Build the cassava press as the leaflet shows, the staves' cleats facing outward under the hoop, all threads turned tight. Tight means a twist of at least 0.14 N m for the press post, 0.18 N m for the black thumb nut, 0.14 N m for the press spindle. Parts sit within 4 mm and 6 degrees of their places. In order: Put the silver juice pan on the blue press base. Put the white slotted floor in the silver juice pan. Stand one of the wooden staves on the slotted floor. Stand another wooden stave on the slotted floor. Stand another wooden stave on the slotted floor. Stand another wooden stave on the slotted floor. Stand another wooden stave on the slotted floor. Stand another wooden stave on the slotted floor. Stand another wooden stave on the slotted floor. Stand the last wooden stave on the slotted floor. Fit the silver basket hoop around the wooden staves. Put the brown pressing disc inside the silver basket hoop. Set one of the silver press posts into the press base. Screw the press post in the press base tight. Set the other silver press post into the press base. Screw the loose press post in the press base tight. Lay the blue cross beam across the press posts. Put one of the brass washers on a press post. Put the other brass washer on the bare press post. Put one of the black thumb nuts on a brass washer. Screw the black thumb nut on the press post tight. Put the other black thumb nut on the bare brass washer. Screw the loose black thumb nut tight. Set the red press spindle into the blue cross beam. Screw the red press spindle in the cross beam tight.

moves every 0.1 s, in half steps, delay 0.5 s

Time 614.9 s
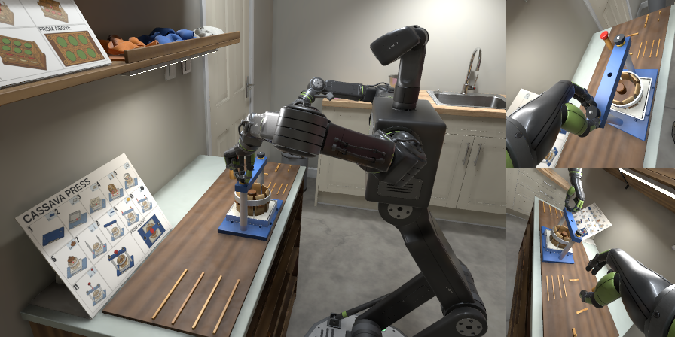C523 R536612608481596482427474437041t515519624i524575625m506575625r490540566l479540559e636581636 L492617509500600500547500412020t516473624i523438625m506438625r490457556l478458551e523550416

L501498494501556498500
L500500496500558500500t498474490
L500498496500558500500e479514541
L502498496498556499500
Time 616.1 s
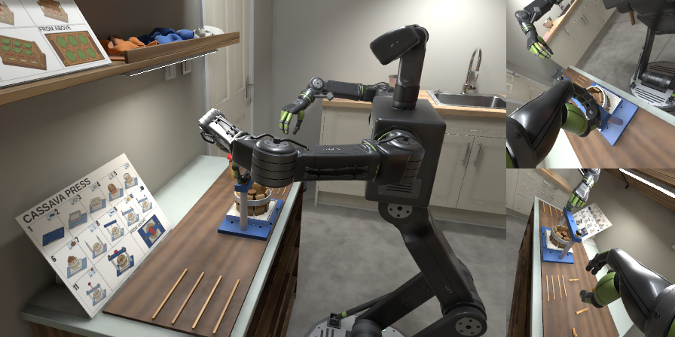C523 R536612608481597482427474437041t515519624i524575625m506575625r490540566l479540559e636580636 L492617509499600501433500426020t519473624i523437625m506438625r490457556l478458551e512571428

L501498494500520500500
L501498494500520500500t490474490
L502498496499520502500
L502498496500494500500
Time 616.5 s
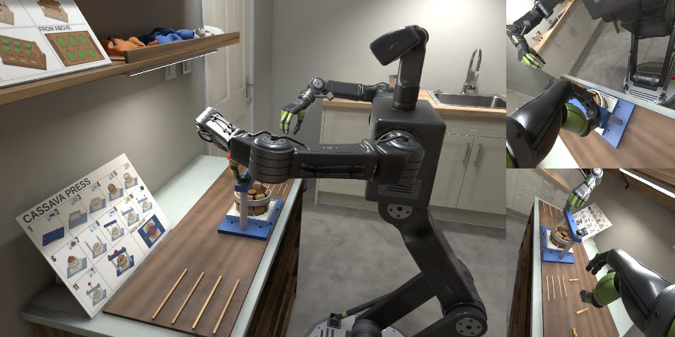C523 R536612608481597482427474437041t515519624i524575625m506575625r490540566l479540559e636581636 L492617509500600500423500437020t519473624i523437625m506438625r490457556l478458551e511571433

Lt488474490
hold
hold
hold
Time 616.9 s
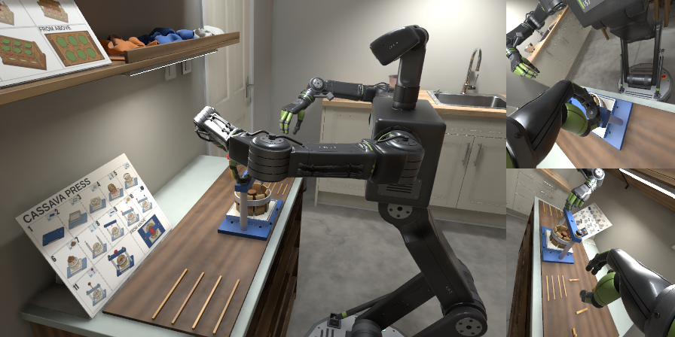C523 R536612608481597482427474437041t515519624i524575625m506575625r490540566l479540559e636581636 L492617509500600501415500448020t519473624i522437625m506438625r490457556l478458551e510571436

Lt495485495i499510497m500508497
Lt499497500i500502500m500501500
L501498498500500500500t500502500i500498500m500498500
Lt499503500i500496500m500496500
Lt498507500i500492500m500491500r500501501l500501501
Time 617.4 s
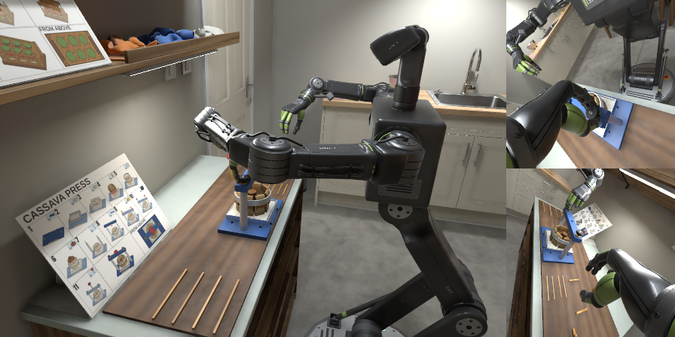C523 R536612608481597482427474437041t515519624i524575625m506575625r490540566l479540559e636581636 L492617509500600501418501443020t517473624i523437625m506438625r490457556l478458551e510572435

Lt497507500i500491500m500490500r500501502
Lt498503500i501494500m500493500r500502506l501502505
Li501498500m500498500r500501504l501501504
Lr500502506
L502498496r500501505l501501503
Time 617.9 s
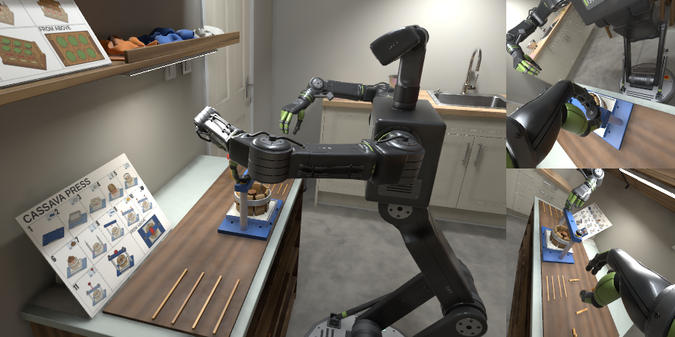C523 R536612608481597482427474437041t515519624i524575625m506575625r490540566l479540559e636581636 L492617509500600501418501443025t518475624i523435626m506435625r490457556l478458551e510572435

R489500499501500498500t500490500i499510500m500510500 L502490496t499501500i500499500m500498500
R465508502504498497500 L502474496l500501503
R441516505505496494500 L501460489502494501500r500500501
R421522508508496493500i500503500m500503500 L501454476503486499500e512476468
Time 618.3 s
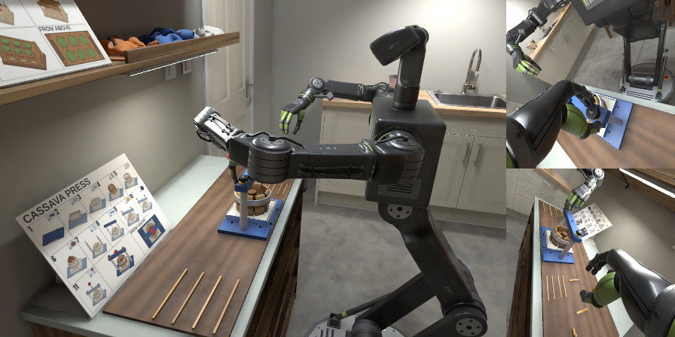C523 R536612608481597482427474437041t515519624i524575625m506575625r490540566l479540559e636581636 L492617509500600501418501443039t516480624i523427626m506426625r490459561l479460555e510572435

R409524509508496493500 L502460449505472498500
R408522508508496493500 L505474421511456497500l500499501
R409522506511496492500e391478492 L507486402513444498500
R408522508511496492500e387480483 L508494395512440495500
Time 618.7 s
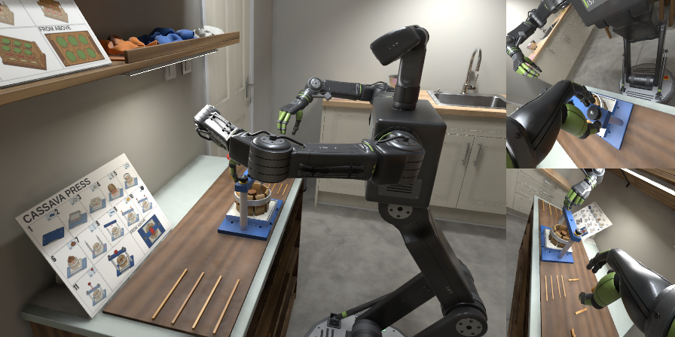C523 R533613608482597483427475437055t515512624i524582625m506582625r490540566l479540559e632579637 L492615509500600501418501443039t515480624i524426626m506425626r490460565l479461558e510571435

R409522511510498494500e390490476 L507496400512442495500
R409526513508498493500e389496466 L507498404512442495500
R409526513508496493500 L509498405511442497500
R407526514511496492500 L508500403511440497500
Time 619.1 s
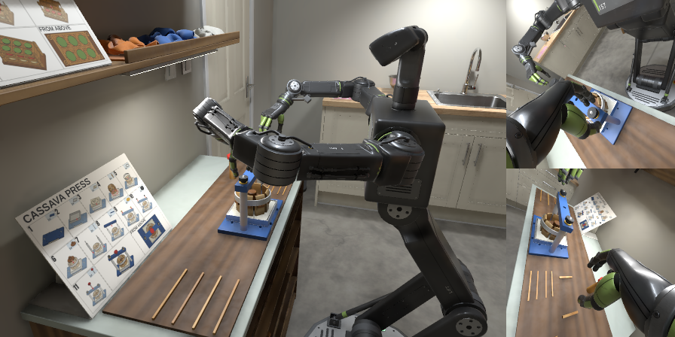C523 R515619611489598487428483433061t515509624i524585625m506585625r490540566l479540559e611574638 L492607500501600505431504428040t515481624i524426626m506425626r490460566l478461559e515568421

R423520509510496494500 L507504404513442498500
R448512504 L508512403514442496500
R473504504503500499500 L508518412511448497500
R489500503503500499500 L509520430506458497500
